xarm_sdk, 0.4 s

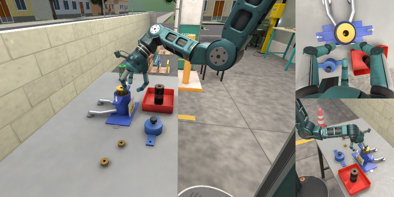R 509 78 158, 29 6 -95, -7 -99 -9, 52, tips 0 -35 152, 30 17 152, -29 17 151. Base. Camera 25 518 461, 57 -65 -49, -75 -66 1
arm.set_servo_cartesian([508.7, 78.4, 158.4, -174.7, -16.5, -5.8])
arm.set_gripper_position(299)
arm.move_thumb(0.0, -34.9, 151.6)
arm.move_index(29.6, 17.1, 151.6)
arm.move_middle(-29.2, 16.9, 151.3)
base.move(0.0, 0.0, 0.0)

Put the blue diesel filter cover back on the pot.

arm.set_servo_cartesian([420.2, 76.7, 127.4, -173.4, -19.0, -6.2])
arm.set_gripper_position(139)
arm.move_thumb(0.0, -19.7, 147.7)
arm.move_index(11.0, 6.6, 145.6)
arm.move_middle(-10.8, 6.5, 145.2)
